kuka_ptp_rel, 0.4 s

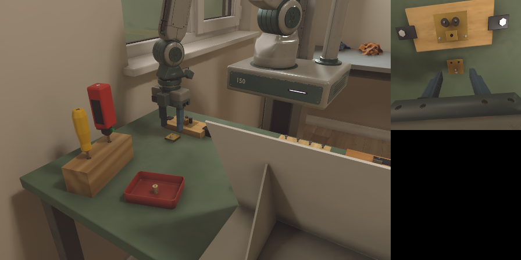R joints 24 43 2 122 -5 15 -21, 441 -155 51, 0 0 -100, -7 100 0, 52. Torso joints 600. Base. Camera 1023 385 426, -71 -55 -45, -61 79 -1

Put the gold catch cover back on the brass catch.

PTP_REL {A1 -0.58, A2 0.15, A3 -0.38, A4 0.03, A5 -0.06, A6 -0.25, A7 0.20}
